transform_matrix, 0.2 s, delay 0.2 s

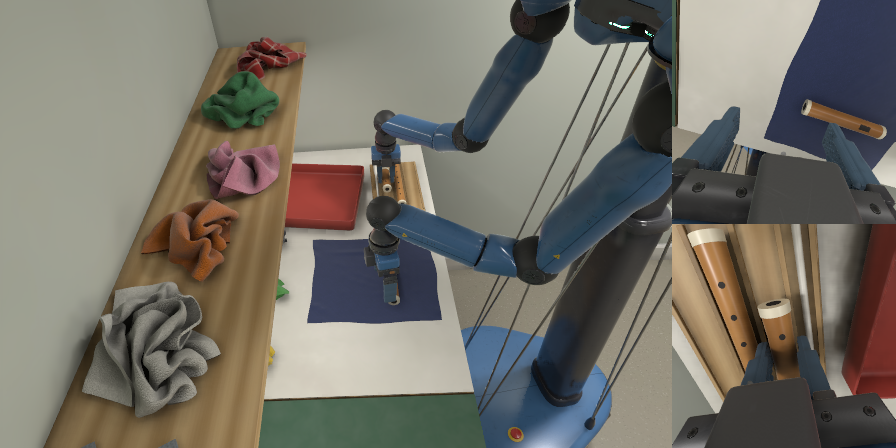R 328 -573 808, 0 0 -100, 99 -15 0, 30. L 461 -18 929, 0 0 -100, 0 -100 0, 94. Base. Camera 630 750 1855, -6 -73 -68, -98 16 -8
right matrix: 0.152 0.988 0.003 0.328 0.988 -0.152 -0.002 -0.573 -0.002 0.004 -1.000 0.808; gripper: 0.030
left matrix: 1.000 0.000 -0.001 0.461 0.000 -1.000 0.001 -0.018 -0.001 -0.001 -1.000 0.929; gripper: 0.094
base: 0.000 0.000 0.000

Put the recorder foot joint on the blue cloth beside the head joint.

right matrix: 0.152 0.988 -0.025 0.332 0.988 -0.152 0.002 -0.561 -0.001 -0.025 -1.000 0.831; gripper: 0.024
left matrix: 1.000 0.000 0.000 0.461 0.000 -1.000 0.000 -0.018 0.000 0.000 -1.000 0.929
